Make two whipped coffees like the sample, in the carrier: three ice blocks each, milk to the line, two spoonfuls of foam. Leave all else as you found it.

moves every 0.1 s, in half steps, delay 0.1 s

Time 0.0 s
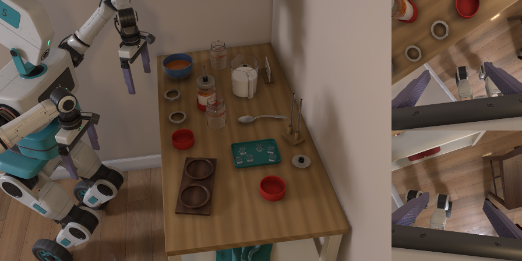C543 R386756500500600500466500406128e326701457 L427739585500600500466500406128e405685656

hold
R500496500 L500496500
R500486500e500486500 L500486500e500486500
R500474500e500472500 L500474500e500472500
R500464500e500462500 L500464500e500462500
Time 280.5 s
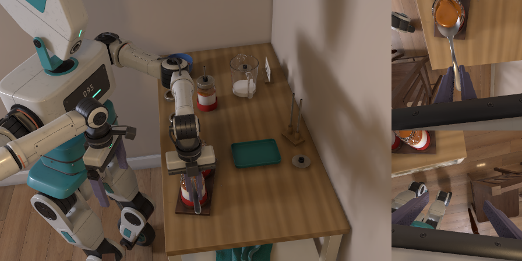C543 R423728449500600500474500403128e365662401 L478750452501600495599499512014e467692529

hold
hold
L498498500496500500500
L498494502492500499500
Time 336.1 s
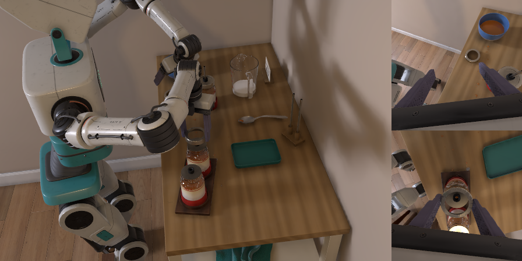C543 R479747514500600501594500466072e462671441 L454738589461578550579501562104e431661608

L503512474504464504500
L503510472504464504500
L503510474502468504500
L502508484500480502500
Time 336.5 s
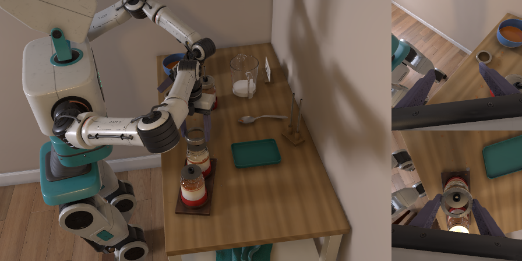C543 R479747514500600501594500466072e462671441 L455740583446575539559500581104e435668603

hold
hold
hold
L501504488502484502500
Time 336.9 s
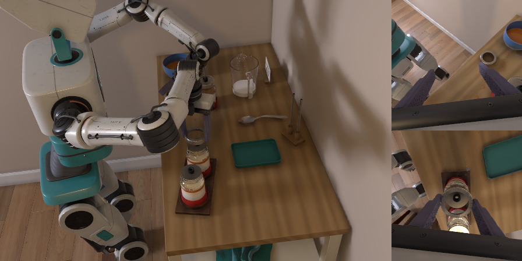C543 R479747514500600501594500466072e462671441 L455741582443574536554501584104e436670602

L504508476502468504500
L505512469502464504500e511526485
L505512469502464504500e508520483
L505512469500464504500e508518483
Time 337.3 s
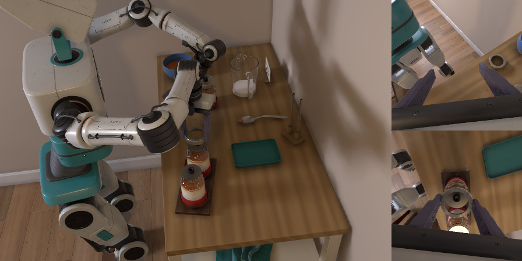C543 R479747514500600501594500466072e462671441 L455743576435572523534500594104e438674600

L507510469500464504500e505516487
L507510469500464504500
L507510469500464504500
L507512469501464506500
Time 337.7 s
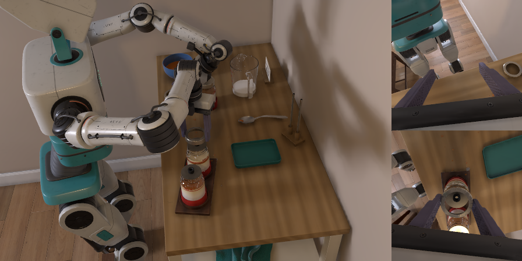C543 R479747514500600501594500466072e462671441 L457745569428570504506500600104e439678597

L507512469499464506500
L509512469498464504500
L511510469498464504500
L509510469498464504500
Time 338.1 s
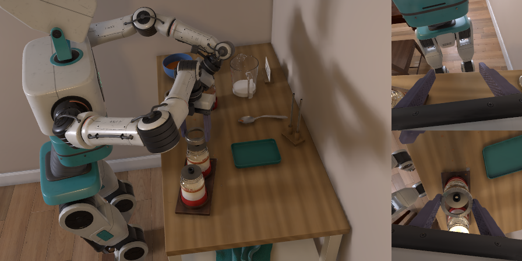C543 R479747514500600501594500466072e462671441 L459747563427567484478500598104e440684599

L511510469498464504500
L511510469498464504500
L511512469498462504500
L513510469496462504500
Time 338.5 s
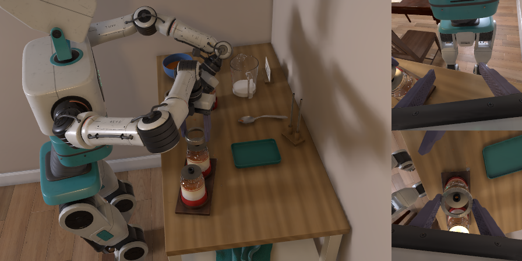C543 R479747514500600501594500466072e462671441 L461750555432564463452500588104e439686605

L513510469496464504500
L513510469496464502500
L515510470496464502500
L515510472496464502500
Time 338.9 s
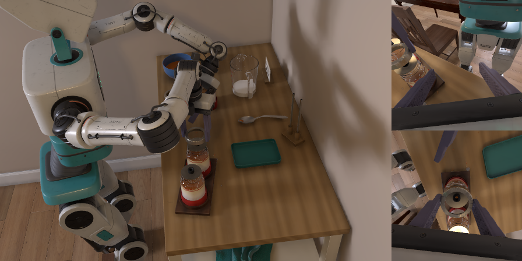C543 R479747514500600501594500466072e462671441 L464752548444561444429500571104e437686613

L515510470496464502500
L515510470496464502500
L515510472494462503500
L517510472494462503500
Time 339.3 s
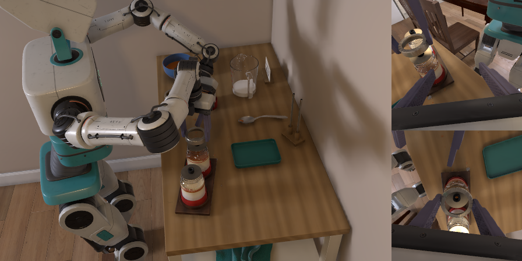C543 R479747514500600501594500466072e462671441 L467754542460558429412500548104e434685622

L517510472494464501500
L517510474496464500500
L517510474496464500500
L517512474496464500500
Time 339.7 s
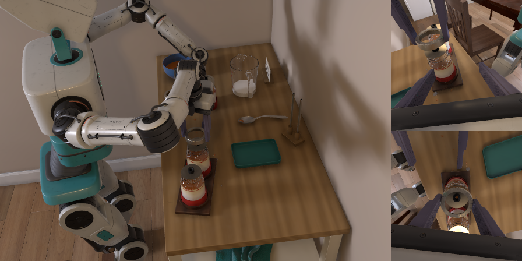C543 R479747514500600501594500466072e462671441 L471757536482555418402500522104e430685630

L518512476494464501500
L518510476494464501500
L518508478496466498500
L514506482496472498500
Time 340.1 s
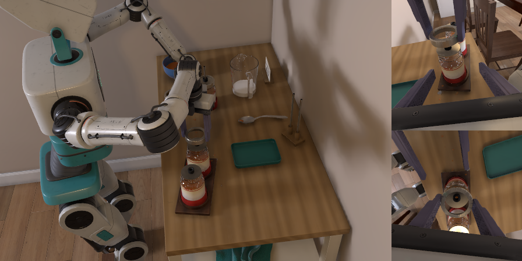C543 R479747514500600501594500466072e462671441 L475759530505551414400500494104e427687635

L511506489498482500500
L506504495500492500500
hold
hold
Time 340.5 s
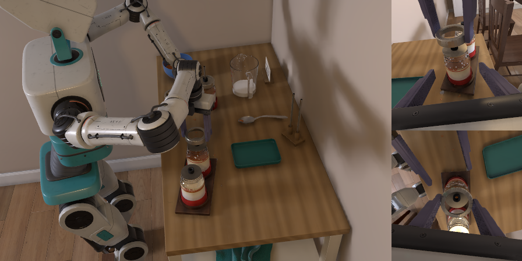C543 R479747514500600501594500466072e462671441 L476760528515550415401500483104e426688636

hold
hold
hold
hold
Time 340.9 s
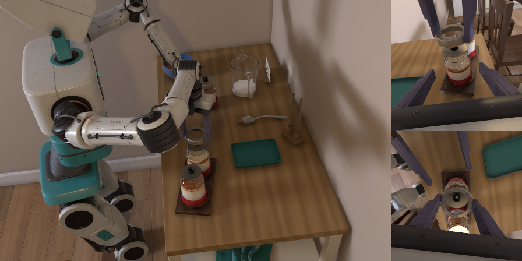C543 R479747514500600501594500466072e462671441 L476760528515550415401500483104e426688636

hold
hold
L501506488
L503514474498498500500
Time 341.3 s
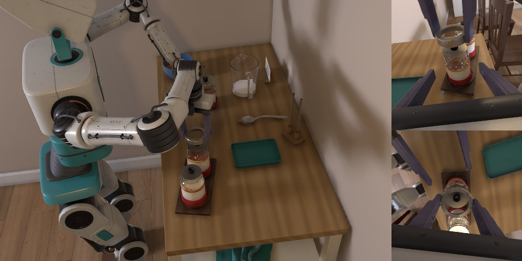C543 R479747514500600501594500466072e462671441 L477760528515550415401500483104e426688636

L506524457
L509530447
L508532443
L509532447
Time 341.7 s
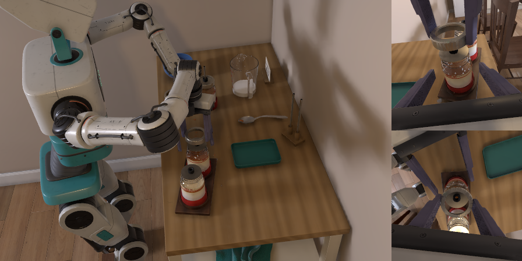C543 R479747514500600501594500466072e462671441 L478766518515550414402500482104e430693630

L510526459
L507518471
L502508484
hold
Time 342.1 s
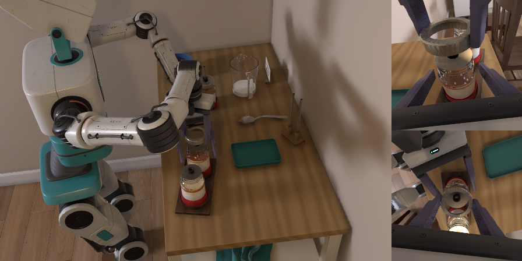C543 R479747514500600501594500466072e462671441 L479771509515550414402500482104e434699622

hold
L500500502
hold
L500500500500500500460
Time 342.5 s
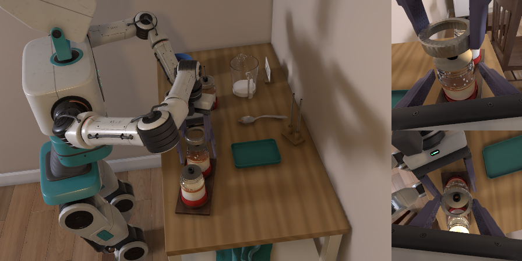C543 R479747514500600501594500466072e462671441 L479771509515550415402500482104e435699622

L500500500500500500460
L500500500500500500460
L500500500500500500460
L500500500500500500460
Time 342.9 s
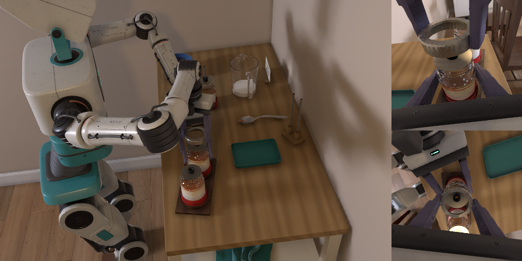C543 R479747514500600501594500466072e462671441 L479771509515550415402500482078e435699622

L500500500500500500490
L500500500500500500490
L500500500500500500490
hold
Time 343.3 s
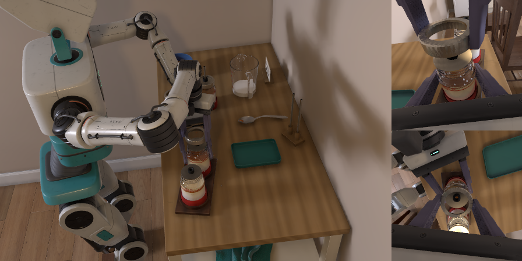C543 R479747514500600501594500466072e462671441 L479771509515550415402500482078e435699622

hold
hold
hold
hold
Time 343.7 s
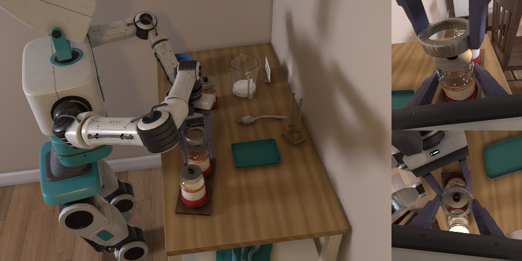C543 R479747514500600501594500466072e462671441 L479771509515550415402500482078e435699622

hold
hold
hold
R500516500
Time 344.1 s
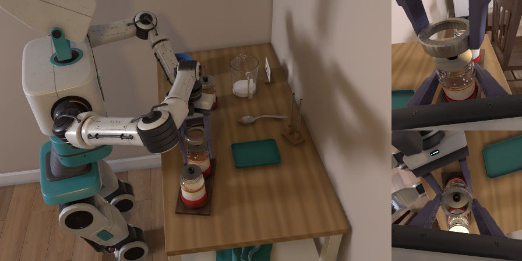C543 R479747514500600501594500466072e462671441 L479771509515550415402500482078e435699622

R500534498
R498540498498500500500
R500536498
R500528500
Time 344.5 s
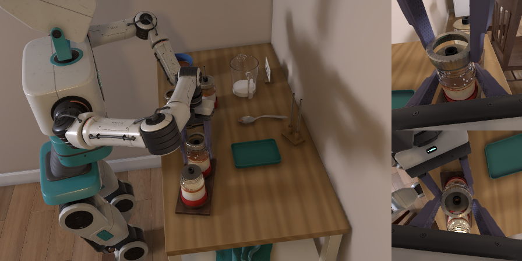C543 R479754513500600500594500466072e463674441 L479771509515550415402500482078e435699622

R500520502
R500512500
hold
hold
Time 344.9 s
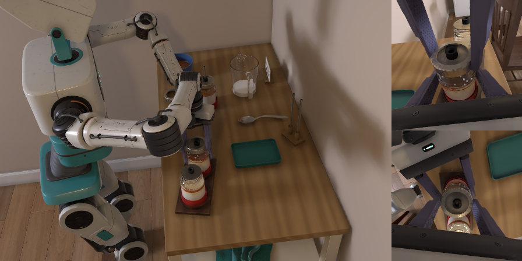C543 R479757514500600500594500466072e464676441 L479771509515550415402500482078e435699622

hold
R500502500500514500500
R500502500500532500500
R500504500500556500500
